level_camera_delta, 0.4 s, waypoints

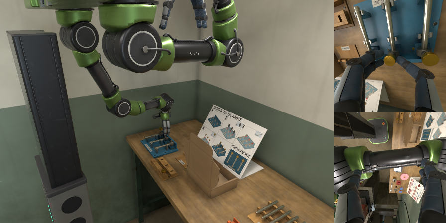R 49 11 684, 0 100 0, 80 0 60, 126, tips 0 -75 146, 12 74 147, -12 74 147. L -11 699 1289, 6 97 -24, -24 25 94, 27, tips 0 22 145, 12 -22 147, -12 -21 147. Base. Camera 1642, 0 39 92, 100 0 0

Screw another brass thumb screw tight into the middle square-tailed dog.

R501500500 L498500500501379501502t500501500i500499500m500499500 B500500500
